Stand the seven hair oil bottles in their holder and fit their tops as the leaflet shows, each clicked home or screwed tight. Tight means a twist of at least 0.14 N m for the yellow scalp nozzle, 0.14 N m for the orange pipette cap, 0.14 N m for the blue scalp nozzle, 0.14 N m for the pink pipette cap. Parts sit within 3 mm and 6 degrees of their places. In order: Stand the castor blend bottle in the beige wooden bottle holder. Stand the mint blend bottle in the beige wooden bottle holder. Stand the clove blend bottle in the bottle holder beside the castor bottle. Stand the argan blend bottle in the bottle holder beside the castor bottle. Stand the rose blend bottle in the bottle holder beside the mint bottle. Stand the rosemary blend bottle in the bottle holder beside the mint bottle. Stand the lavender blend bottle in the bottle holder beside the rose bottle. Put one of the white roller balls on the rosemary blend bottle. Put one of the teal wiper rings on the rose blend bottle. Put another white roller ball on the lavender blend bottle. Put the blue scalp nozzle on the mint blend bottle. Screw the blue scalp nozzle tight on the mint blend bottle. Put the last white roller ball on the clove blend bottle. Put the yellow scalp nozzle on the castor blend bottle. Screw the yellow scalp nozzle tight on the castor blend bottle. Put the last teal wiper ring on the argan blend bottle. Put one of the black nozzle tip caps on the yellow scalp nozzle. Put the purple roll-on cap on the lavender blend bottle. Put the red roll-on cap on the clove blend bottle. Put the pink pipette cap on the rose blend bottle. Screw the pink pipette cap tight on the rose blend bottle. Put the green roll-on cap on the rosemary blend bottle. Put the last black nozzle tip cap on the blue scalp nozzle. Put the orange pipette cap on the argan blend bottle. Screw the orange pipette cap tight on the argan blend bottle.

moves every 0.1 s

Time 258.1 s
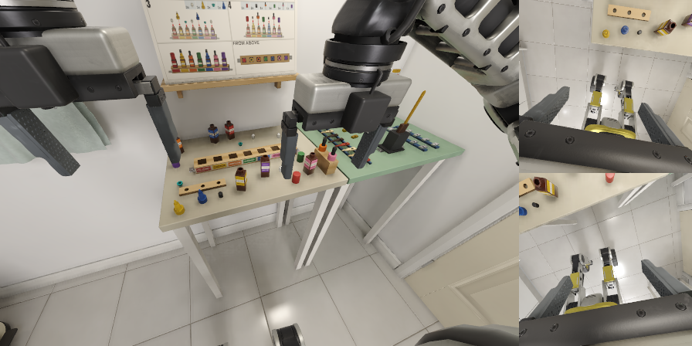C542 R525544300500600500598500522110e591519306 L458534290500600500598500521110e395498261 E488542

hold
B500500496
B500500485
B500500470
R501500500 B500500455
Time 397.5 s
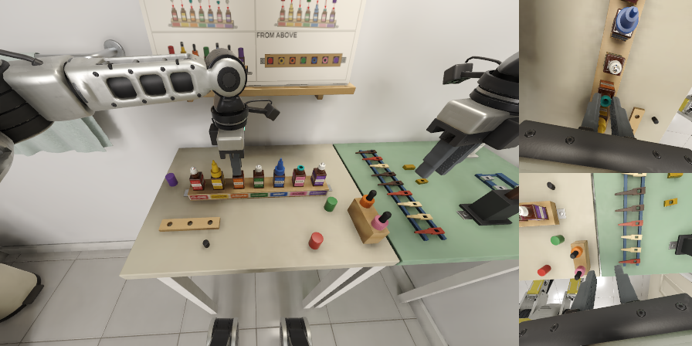C545 R580557306500600500597500523029e627518254 L486576327500600500506500400017e420521299 E500545

hold
hold
L499503500499500500515
L499501500499500500513
hold
L500498499500500500496
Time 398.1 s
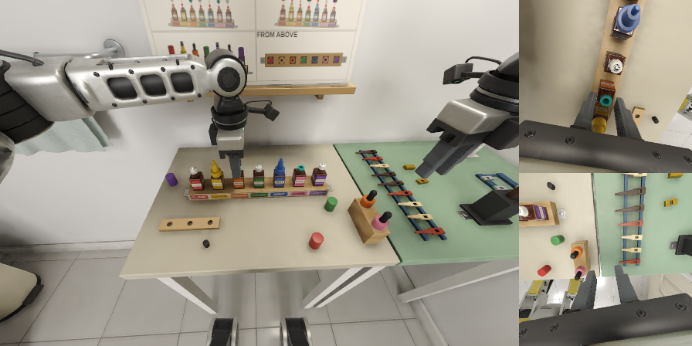C545 R580557306500600500597500523029e627518253 L486576327500600500506500400030e420521299 E500545

L499489497
L496482494
L489488481e484490492
L481500468
L478510462
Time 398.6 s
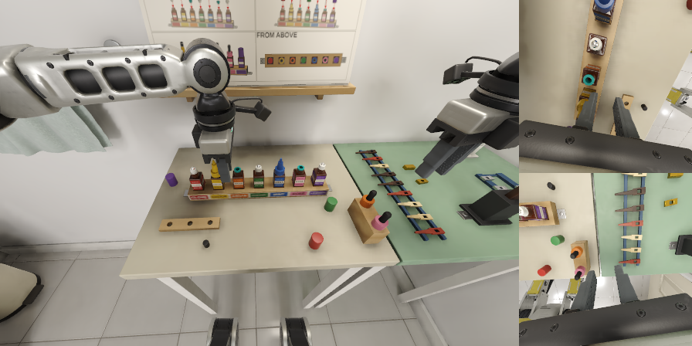C545 R580557306500600500597500523029e627518254 L480572317500600500506500400026e413518296 E500545

L479516461
L482521461
L485524461
L489526462e485509491
L493527465
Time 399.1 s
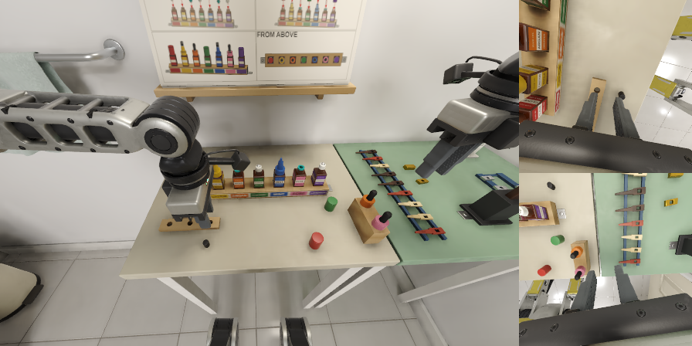C545 R580556306500600500597500523029e627518253 L472584295500600500506500400026e401523289 E500545

L496522472
L498516481
L499509490
hold
hold
hold
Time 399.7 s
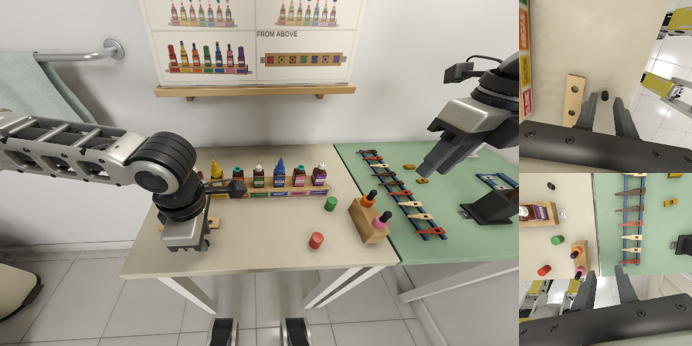C545 R580556306500600500597500523029e627518254 L471590288500600500506500400026e400527289 E500545

L500505500
L500511500
L500512500
L500510501
L500506500
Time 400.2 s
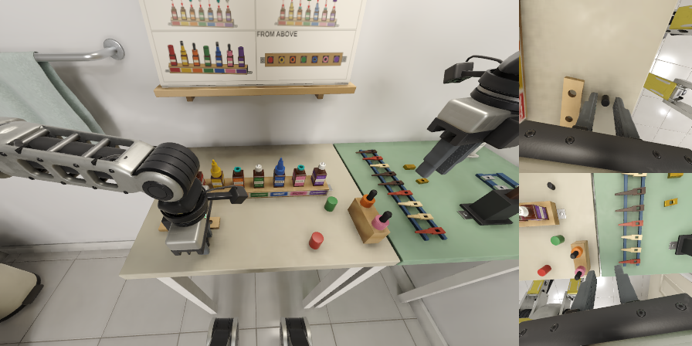C545 R580556306500600500597500523029e627518254 L471595288500600500506500400026e400529289 E500545

L500502500
hold
L500500500500500500474
hold
hold
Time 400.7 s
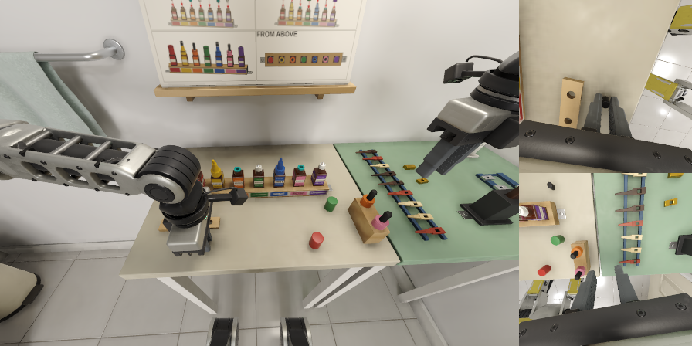C545 R580556306500600500597500523029e627518254 L471596288500600500506500400012e400530289 E500545

hold
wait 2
L500490503
L500479507500501501500
L500469515500500503500
L500463524500500505500
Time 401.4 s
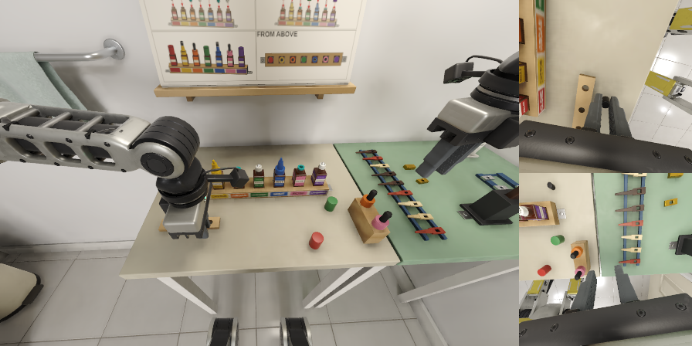C545 R580556306500600500597500523029e627518254 L471585293497600500506500400012e401525289 E500545

L500461528500500506500
L500461529500500505500e511476504
L501466534500500503500e512480504
L502472539e513487505
L504479543500500499500e513493506
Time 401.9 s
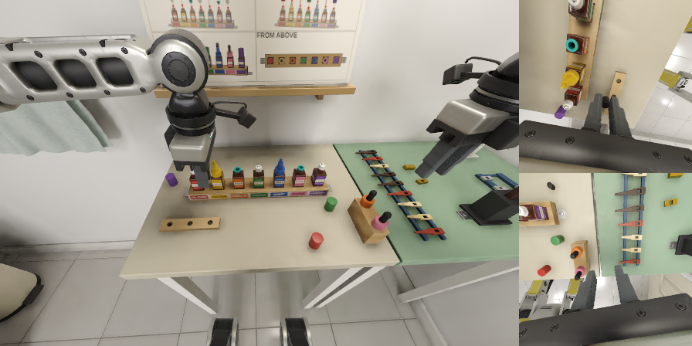C545 R580557306500600500597500523029e627518253 L472567312491600499506499400012e407515292 E500545

L504485543501500497500
L503493535501500494500
L502499525501500492500
L500500514
hold
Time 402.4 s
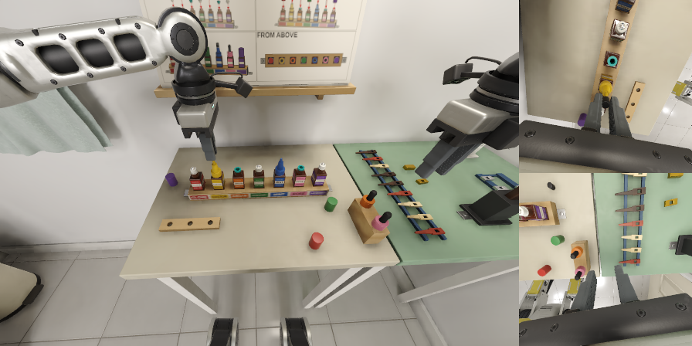C545 R580557306500600500597500523029e627518253 L473564326500600500506500400012e409516293 E500545

hold
hold
L500506499
L501511499
L501513499
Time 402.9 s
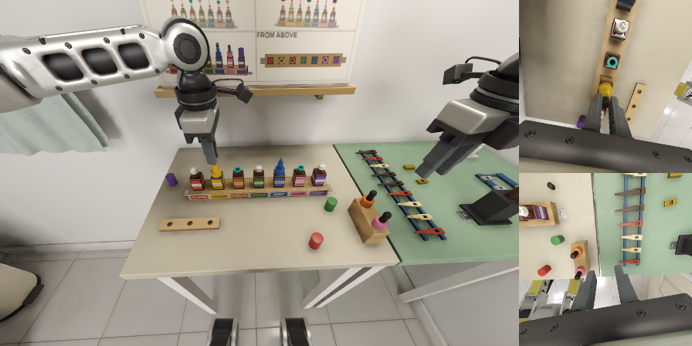C545 R580557306500600500597500523029e627518253 L473567326500600500506500400012e409517293 E500545

L500512500
L500511500
L500511500
L500512500
hold
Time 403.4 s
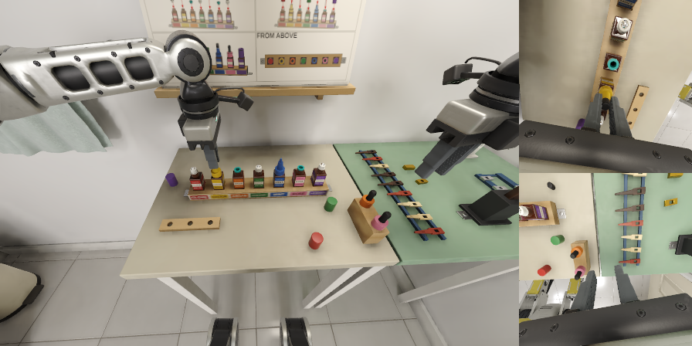C545 R580557306500600500597500523029e627518254 L473570326500600500506500400013e409519294 E500545

hold
hold
L499504499499500500514
L499501499
L500501500500500500500
L500497500500500500513
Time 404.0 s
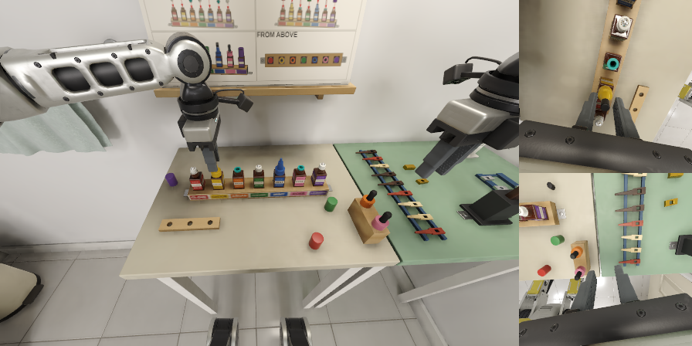C545 R580557306500600500597500523029e627518253 L473571326500600500506500400026e409519294 E500545

L497490499500498500500
L491483498500494500500
L475489495500485500500e479492485
L460499493500476499500
L453503497501471497500
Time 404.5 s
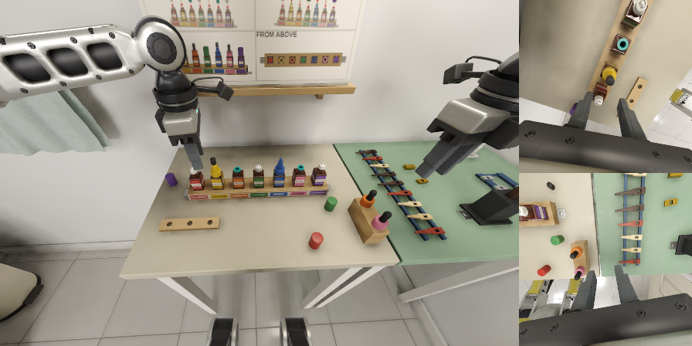C545 R580557306500600500597500523029e627518253 L462566324501600500528500404039e400517287 E500545

L454506504502471495500
L460514511504474493500
L465524517505478493500
L471532518504483495500
L477536516503487497500e491511489
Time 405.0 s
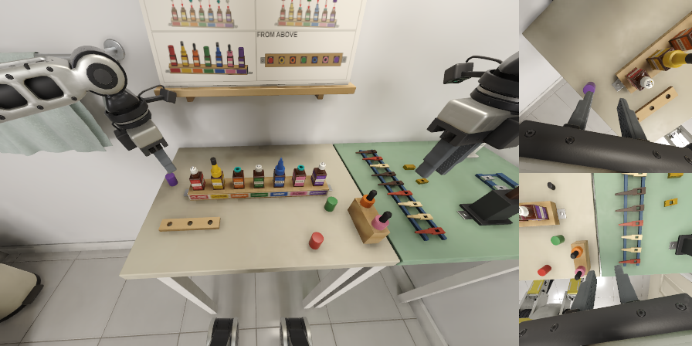C545 R580556306500600500597500523029e627518254 L441576330510599509567500426039e385525273 E500545

L483531512502491498500
L488521509502494498500
L494510504
L498503501
hold
hold
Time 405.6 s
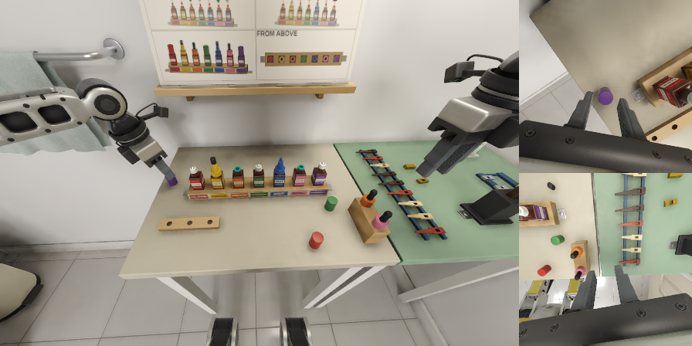C545 R580556306500600500597500523029e627517254 L435586334512598513574500433039e383527271 E500545

Re501495499 L501507500500499500500e502498501
L502514501
L502517501
L501516501
L500508501
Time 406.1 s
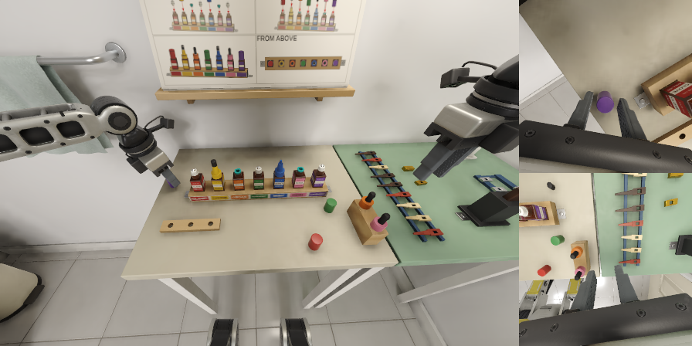C545 R580558306500600500597500523029e627518253 L436594334512598513575500434039e384531272 E500545

hold
L500500500
L500500500500500500461
hold
hold
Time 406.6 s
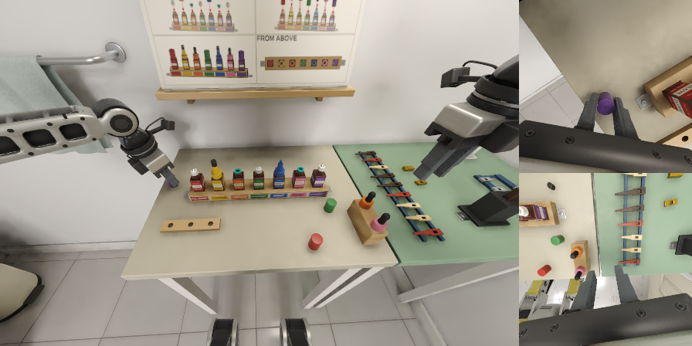C545 R580558306500600500597500523029e627518253 L436595334512598513575500434024e384531272 E500545

hold
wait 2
L503489499500501500500
L506477497501502500500
L512466493501503499500
L518459490502503498500
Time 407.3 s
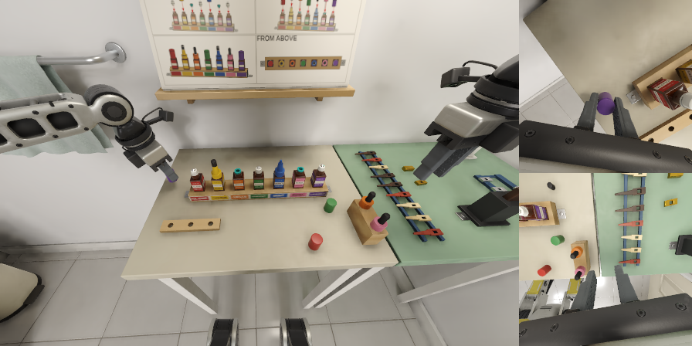C545 R580558306500600500597500523029e627518253 L439586333513598514573500432024e384528272 E500545

L524457488502504498500e502482501
L529459488502504497500
L536465489503503496500
L541471490504502495500
L543474491504502495500
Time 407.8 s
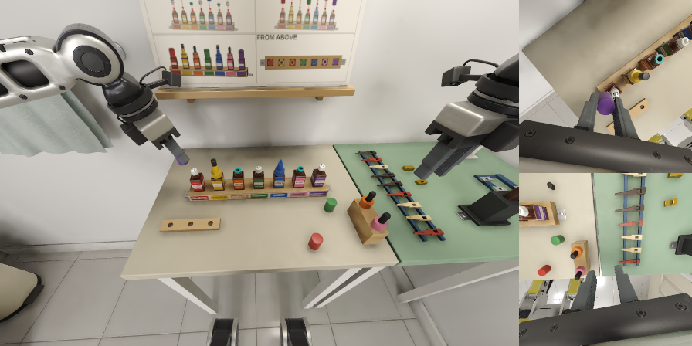C545 R580558306500600500597500523029e627518253 L457564327520596519569500428024e387520275 E500545

L545475491505502495500
L547478491505502495500
L548482493504502495500e523486519
L550491497503503495500e529488522
L550500501502503496500e533494524
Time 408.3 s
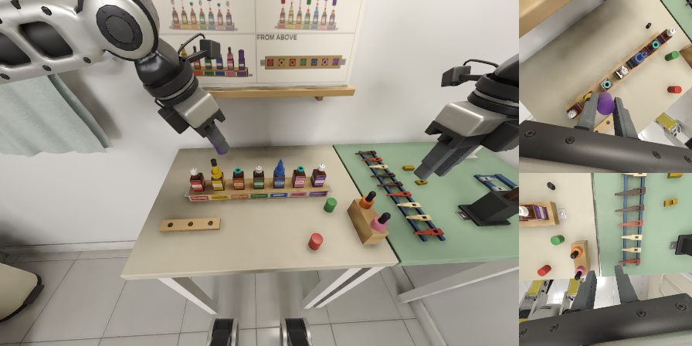C545 R580558306500600500597500523029e627518253 L483554323529592526566500425024e400513286 E500545

L550507504502503497500e537500525
L550511506502503498500e538501523
L550513506501504499500e541502521
L549514506501504499500e542503518
L549513506501504498500
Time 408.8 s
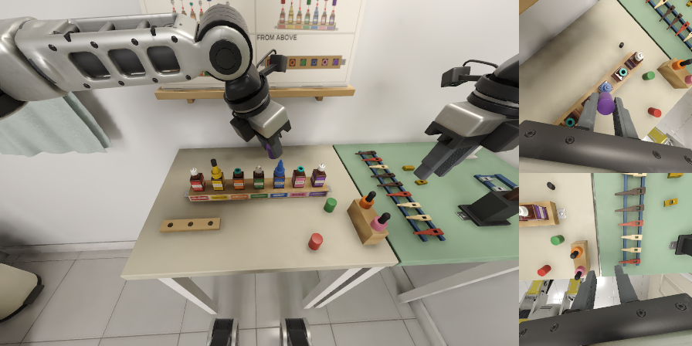C545 R580558306500600500597500523029e627518253 L511560326533591525561500421024e422514299 E500545

L549512506502503498500
L549513506502503498500
L547513506501503498500
L537511505501503499500
L526507504501502499500e524504501
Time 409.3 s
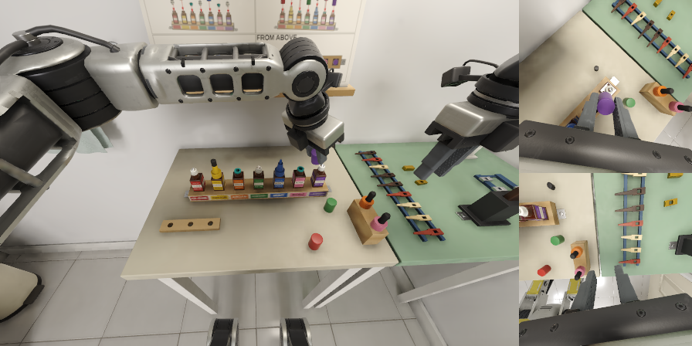C545 R580558306500600500597500523029e627518253 L536566329537590525556500417024e445518303 E500545

L513503502501501499500e512500500
L504501501
hold
hold
L499505500
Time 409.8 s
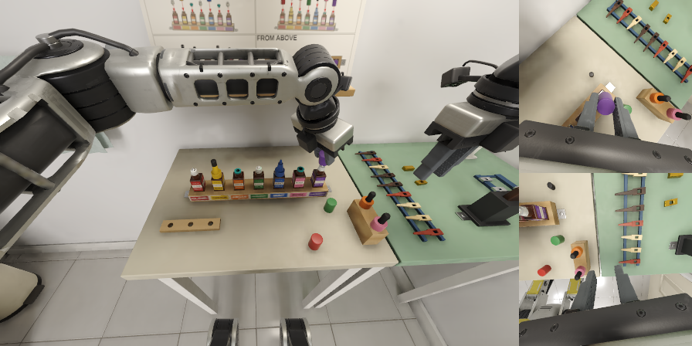C545 R580558306500600500597500523029e627518253 L540568330538589525555500417024e448519304 E500545

L499510500
L499512500
L499511499
L499507499
L500503500
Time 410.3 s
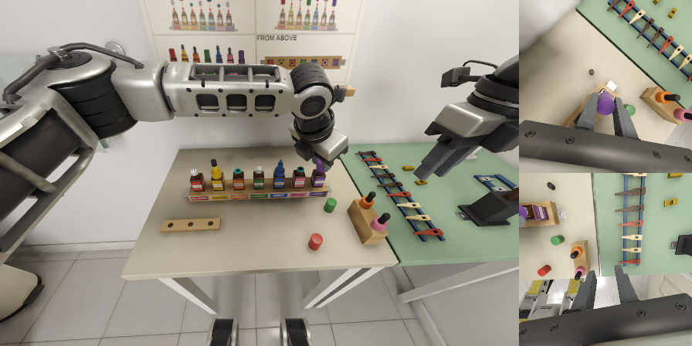C545 R580558306500600500597500523029e627518253 L539573330538589525555500417024e447521304 E500545

L502502501
L503501502499500501500
L502501502495500507500
L502502502492500513500
L502503501490500516500
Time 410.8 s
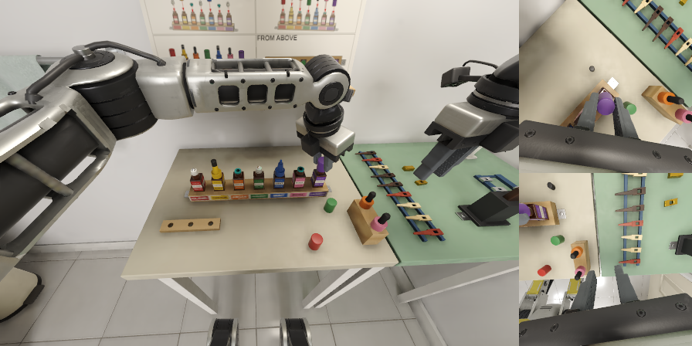C545 R580558306500600500597500523029e627518253 L540574330526595517555500417024e454521303 E500545

L501505500491500515500
L500511499494500509500
L500516499
L500511500
L500510500
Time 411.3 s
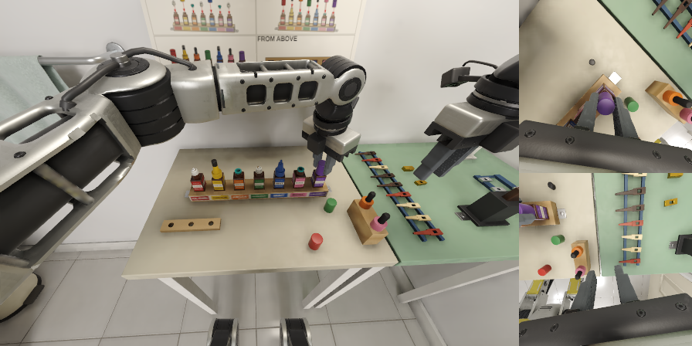C545 R580558306500600500597500523029e627518254 L541577331515598510555500417024e464522302 E500545

hold
hold
L499505500500500501514
L500502500500500501515
L501500500
L500495500
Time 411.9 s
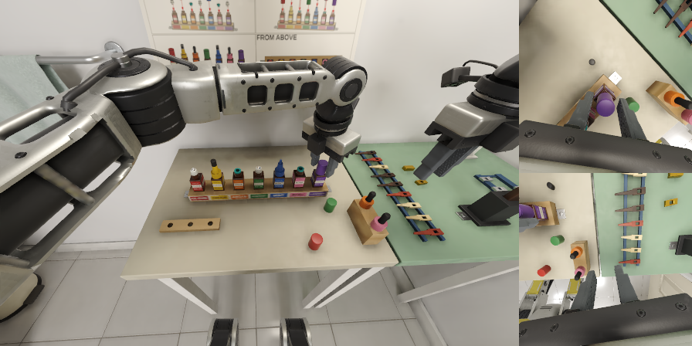C545 R580558306500600500597500523029e627518253 L540577330514598510555500417039e464522302 E500545

L498487499e497489499
L496479496499500501500
L493478483497500504500
L491483470495500507500
L488495461495500507500
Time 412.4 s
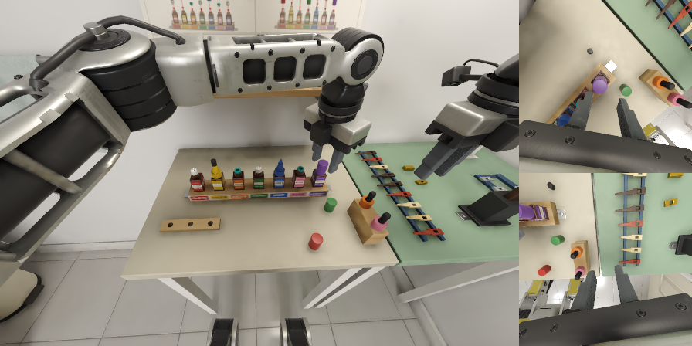C545 R580558306500600500597500523029e627518253 L538568323509599506555500417039e463516301 E500545

L486508455496500505500
L486517454498500504500e488500503
L488523455498500503500e492501502
L493529459498500502500
L496533463498500502500
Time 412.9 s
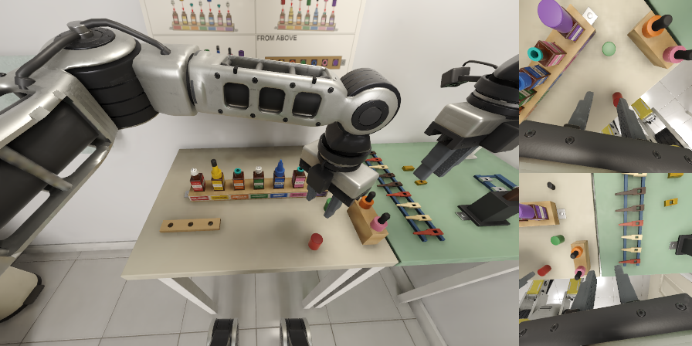C545 R580558306500600500597500523029e627518253 L532578299502600502555500417039e459517302 E500545

L498529471
L499520480499500501500
L500510490
L500503497
hold
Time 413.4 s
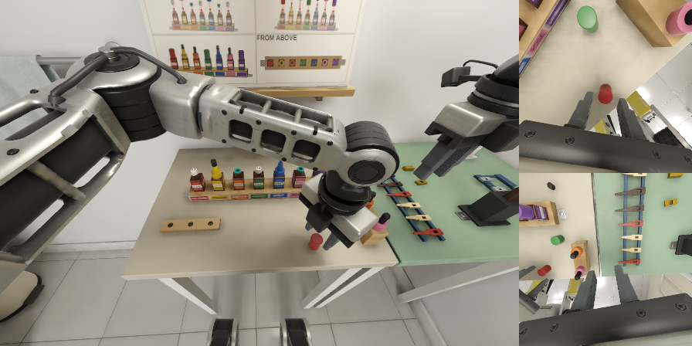C545 R580558306500600500597500523029e627518253 L531587289500600500555500417039e461521302 E500545

hold
L500508501
L501515501
L501517500
L500514500
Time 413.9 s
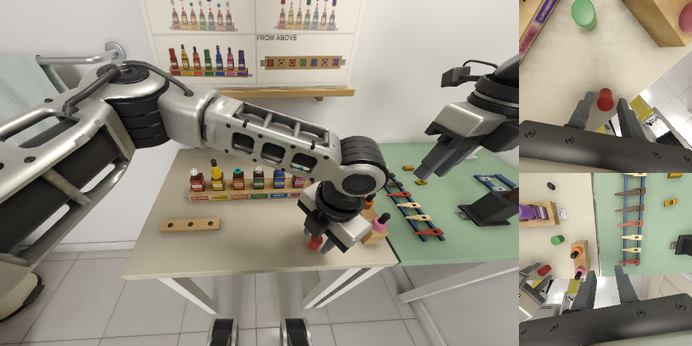C545 R580558306500600500597500523029e627518253 L531593290500600500555500417039e462524302 E500545

L500509500
L500503500
hold
L500500500500500500461
hold
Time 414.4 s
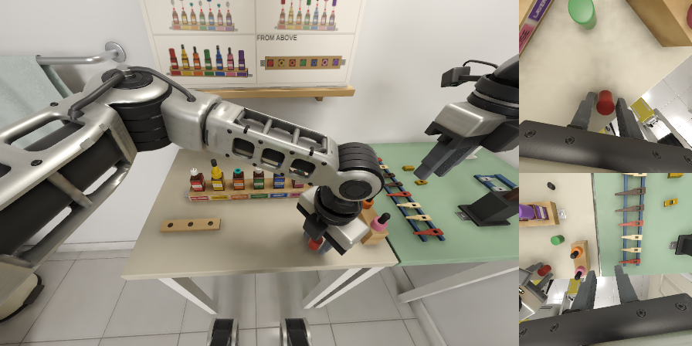C545 R580558306500600500597500523029e627518253 L531595290500600500555500417024e462525303 E500545

hold
hold
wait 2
L494491502
L486483504
L473479508e471483503
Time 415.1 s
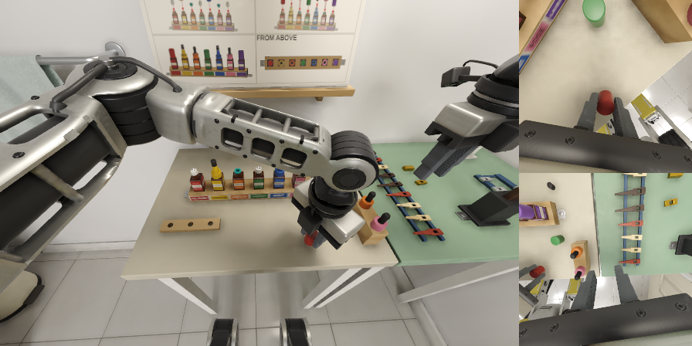C545 R580558306500600500597500523029e627518253 L527590291501600500555500417024e458523303 E500545

L462480512501500499500
L456479514501500498500
L455479514
L455480513501501499500
L455480514501500499500
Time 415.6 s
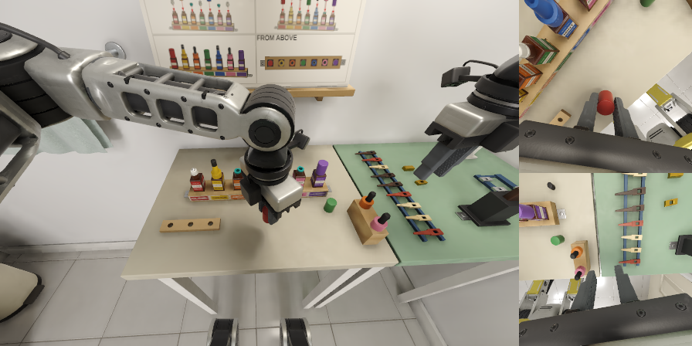C545 R580558306500600500597500523029e627518253 L503578298504600503555500416024e432516302 E500545

L456479515501500498500
L457479516503500496500e448493479
L458480518505500492500e446498473
L459482521507500490500e443504467
L460487525507500490500
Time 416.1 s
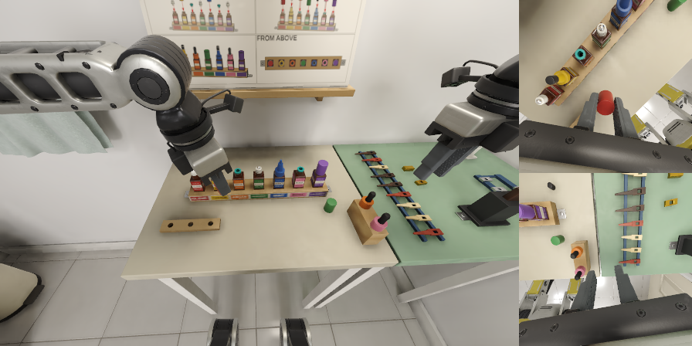C545 R580558306500600500597500523029e627518253 L479567308518598512555500416024e402515288 E500545

L461492528506500492500
L462498532503500495500
L464503533501500498500
L471505527501500499500
L479504518
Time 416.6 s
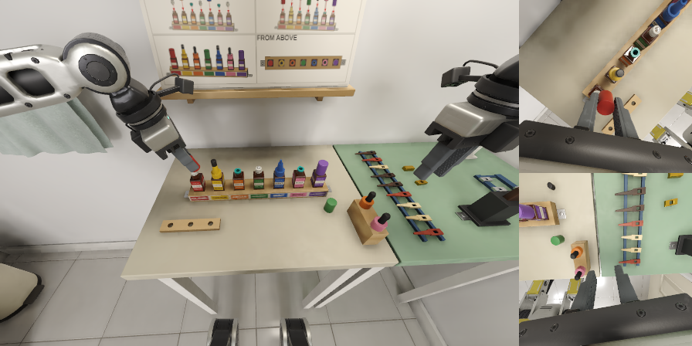C545 R580558306500600500597500523029e627518253 L461567323525596515554499416024e387522275 E500545

L489502509
hold
hold
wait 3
L501500501
hold
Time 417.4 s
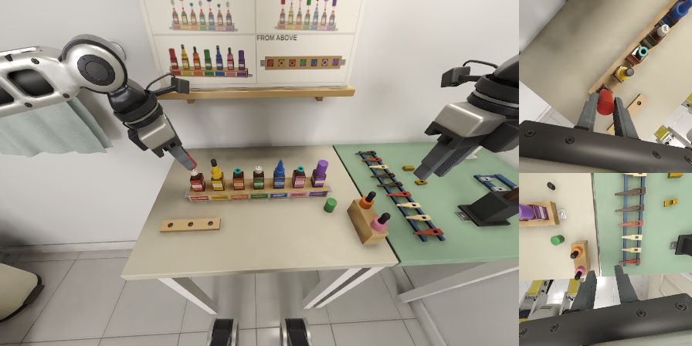C545 R580558306500600500597500523029e627518253 L459568325525596516555500416024e387522275 E500545

L501500500
hold
hold
L499505500
L499510499
L499512499
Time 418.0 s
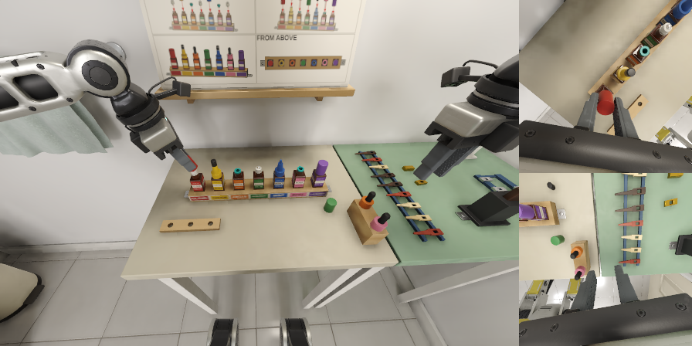C545 R580558306500600500597500523029e627518253 L459570325525596516555500416024e386523275 E500545

L499510499
L499507500
L500504500
L502502501
L503501502499500501500
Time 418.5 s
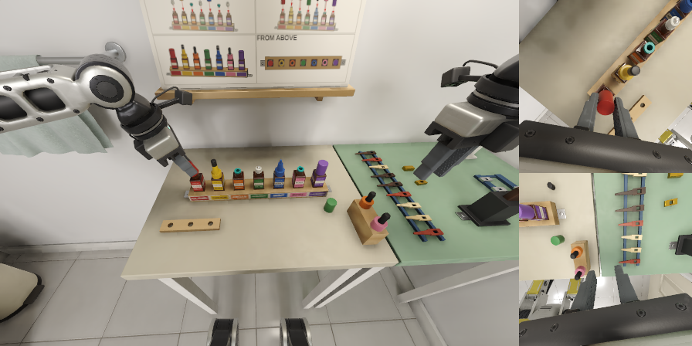C545 R580558306500600500597500523029e627518253 L459573325525596516555500416024e386525275 E500545

L503501502495500507500e512492514
L502502501492499513500
L501503501490500516500
L500504500490500516500
L500510500494500510500
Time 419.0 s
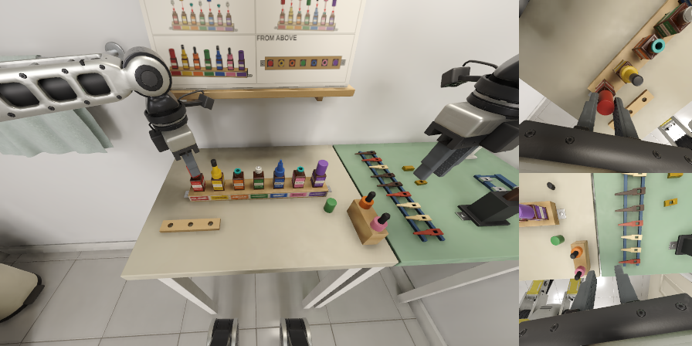C545 R580558306500600500597500523029e627518253 L459575325506600503555499416024e397520286 E500545

L500516500
L500512500
hold
hold
hold
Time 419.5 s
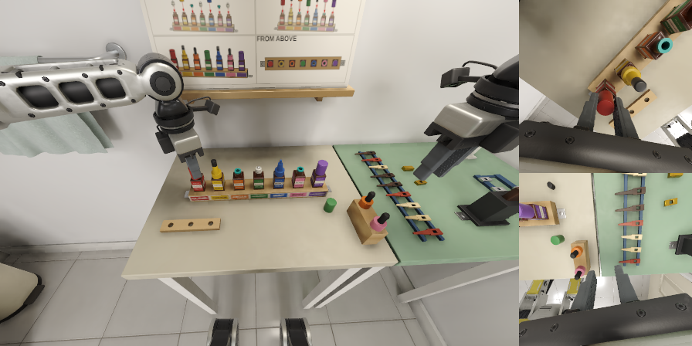C545 R580558306500600500597500523029e627518254 L459577326500600500555500417024e399521287 E500545

L500506499500500500514
L500502499500500500515
L500497501500500499500
L500494500
L499488500
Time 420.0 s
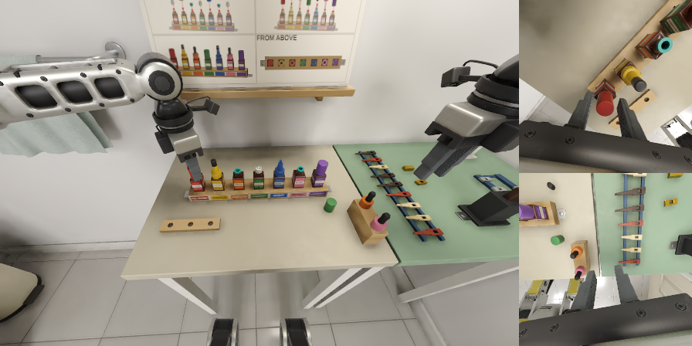C545 R580558306500600500597500523029e627518253 L459577325500600500555500416039e399521287 E500545

L497480498e498488496
L485478488
R499501499500500500510 L472481478
R494504496500502500500 L464484473
R489509492500503500500 L462486472
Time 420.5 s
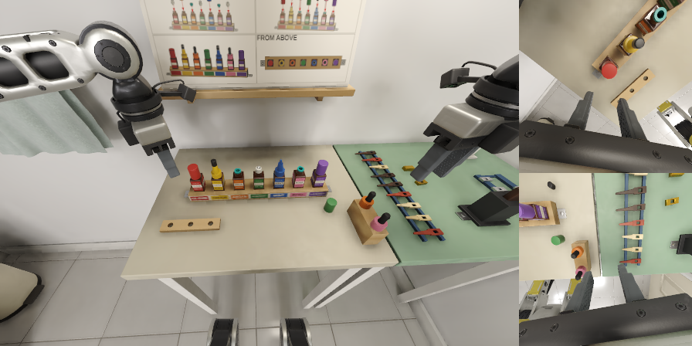C545 R579559306500600500597500522039e627518253 L449566317500600500555500417039e389517277 E500545

R482515487500504500500 L462488472
R476519483500506500500 L462488471
R474520482500507500500 L462488471
R475519482500507500500 L463489473
R480515486500507500500 L471491478
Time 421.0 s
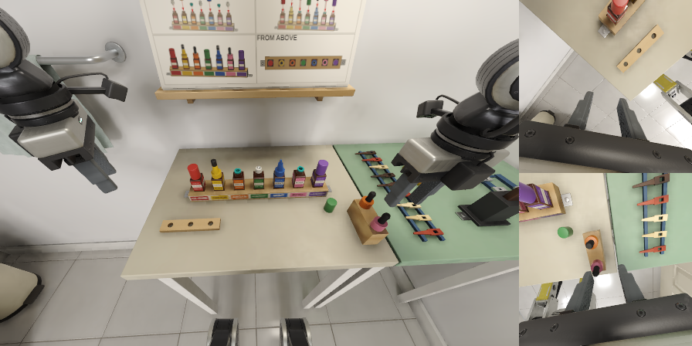C545 R568567298500600500599500513039e626519256 L430560303500600501555500417039e376521254 E500545

R486511491500506501500 L480494485
R493506496 L490497492
hold
L499500500
hold
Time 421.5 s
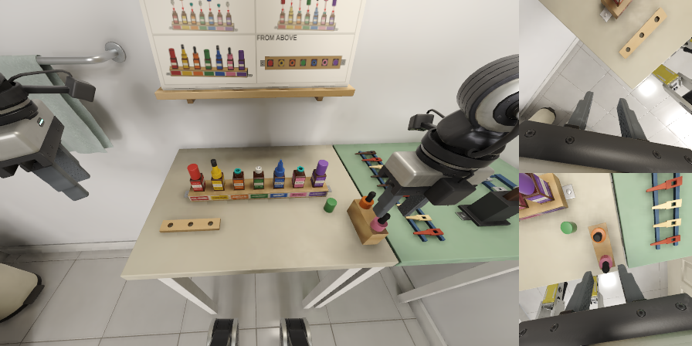C545 R563571294500600500600500506039e626519258 L423558297500600500555500416039e374523248 E500545

R500501500
R500507500
R501515500
R501520501
R500522501e498502503
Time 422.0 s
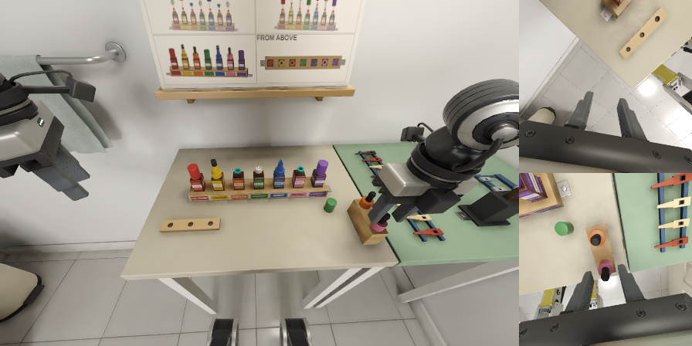C545 R563578294500600500600500506039e626521258 L423558297500600500555500417039e374523248 E500545

R500520500
R500516500500500500500
R500509499
R500503500
hold
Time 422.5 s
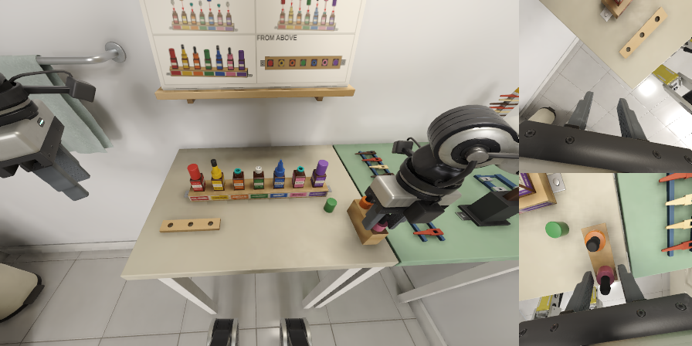C545 R563584294500600500600500506039e626522259 L423558297500600500555500417039e374523248 E500545

R500500500500500500460
hold
hold
hold
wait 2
R500488500
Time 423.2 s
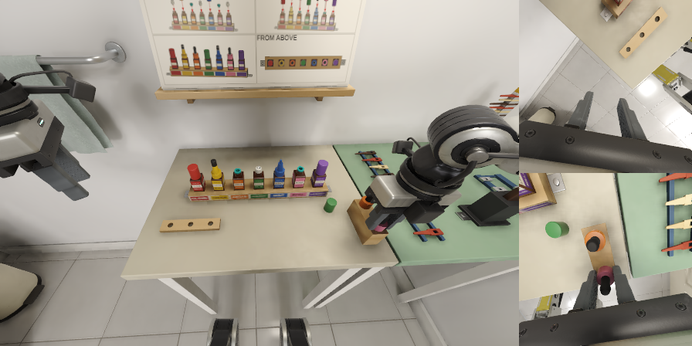C545 R563584294500600500600500506025e626522259 L423558297500600500555500417039e374523248 E500545

R500476500
R499470501
R497468503499501500500
R487469512495503500500
R475472523493506499500
